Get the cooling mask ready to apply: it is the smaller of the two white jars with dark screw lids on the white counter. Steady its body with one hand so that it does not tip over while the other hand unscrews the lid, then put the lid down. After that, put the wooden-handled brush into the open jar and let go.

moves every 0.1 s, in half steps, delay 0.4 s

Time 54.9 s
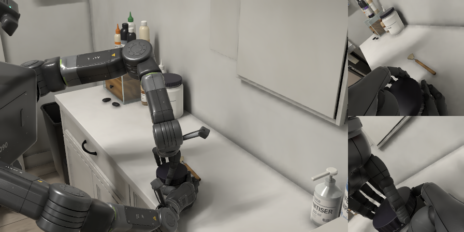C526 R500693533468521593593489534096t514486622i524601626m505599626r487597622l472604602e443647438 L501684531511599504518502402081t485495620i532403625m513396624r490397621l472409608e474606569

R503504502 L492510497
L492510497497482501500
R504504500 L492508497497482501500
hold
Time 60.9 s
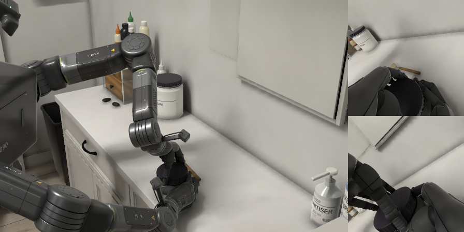C526 R500693532470521593594491533096t511486622i524601626m506599626r487597622l472604602e443647436 L501684531520598497478501402087t494500622i525401626m508396625r490398621l473404607e473603575

Ri497475503r500499500 Lt524451500i495529502r498510502l500502501
Rr500501500 L497508493498488499500t526457502i495527502m496520500r498510502
Lt528460503i494525502m495519500r497509502
Rt504560499m500487500r500498500 Lt529462504i494523503m495518501l500501501
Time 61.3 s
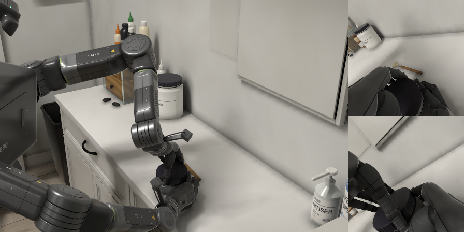C526 R500693532470521593594491532096t512486622i524600626m505598626r487596622l472604602e443647436 L502684531520598497482501402086t489498621i526400626m508395625r490396621l472403606e473604574

Rr500495500 Lt529463504i494522502
Lt530465504m495517500
Rr500501500 Lr498508502l500499500
Rr500503500 Lt531466505i494521503
Ll501500500
Rt503560499r501496500 Lt531460503i494525503m495519501r498509502l501501501
Rr501493501 L498508492498482499500t531450499i494532502m495522500r498510502
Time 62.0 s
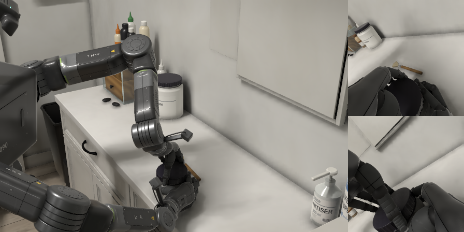C526 R500693532471521593594491532096t512486622i524600626m505598626r487596622l472604602e443647436 L502684531520598497482501402086t490499621i525400626m509395625r489396621l472404607e473604574

R497504517r501495500 L499508490498474499500t531448498i494533502l500502501
R494504517r500502500 L499508490498466499500t532448498l500501500
R493504519 L502508489497462501500t524449498i495531502m496522500r499509502l500501500
Rr499500500 L502508489497460501500t525449499l500503501e505514470
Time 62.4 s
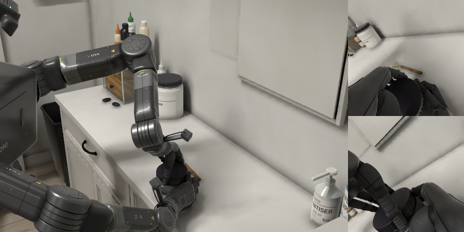C526 R500693532470521593594491532096t511486622i524600626m505598626r488596622l472604602e443647436 L502684530521598498483501402087t491499621i525399626m509395625r489395621l472404606e473604574

R492506521r500493501 L502510489496460500500
Rt506560499i497474503 L499508490497462498500
Rr500497500 L498508489496466500500t533452502r496510503
L499508487496472500500t534453503r496505502
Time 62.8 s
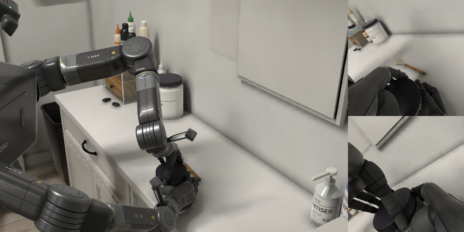C526 R500693532469521593594491533096t510486622i524600626m505598626r487598622l472604602e443646436 L502684530521598501497502400083t481496618i527402626m511395625r491393621l472402605e474605571

R494506520
Rr501500500
L498508489
hold
